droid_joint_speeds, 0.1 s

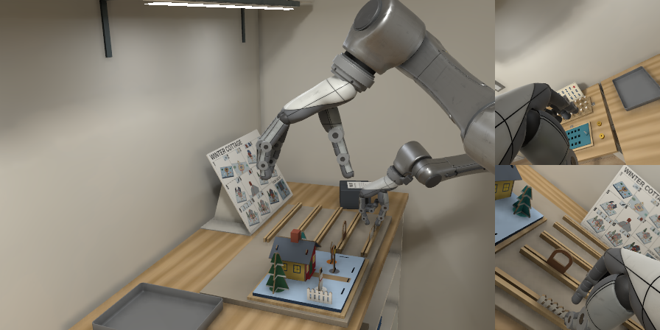R joints -23 48 -10 125 12 -60 49, 406 -460 876, 0 0 -100, 96 -27 0, 5, tips 16 35 134, 17 66 136, 6 47 81, -10 43 72. L joints 56 66 -35 132 61 -96 68, 589 251 1248, 0 0 -100, -100 0 0, 104, tips 9 10 133, 25 -112 135, 6 -113 135, -11 -113 131. Torso joints 850. Base. Camera 574 996 1465, 14 -95 -27, -99 -13 -3

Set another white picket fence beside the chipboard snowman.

[0.02, -0.17, -0.08, -0.15, -0.23, 0.01, 0.01, 0.95, 0.000, 0.000, 0.000, 0.000, 0.000, 0.000, 0.000, 0.000, 0.000, 0.000, 0.000, 0.000, 0.00, 0.00, 0.00, 0.00, 0.00, 0.00, 0.00, 0.00, 0.000, 0.000, 0.000, 0.000, 0.000, 0.000, 0.000, 0.000, 0.000, 0.000, 0.000, 0.000, -0.001, 0.000, 0.000, 0.00]
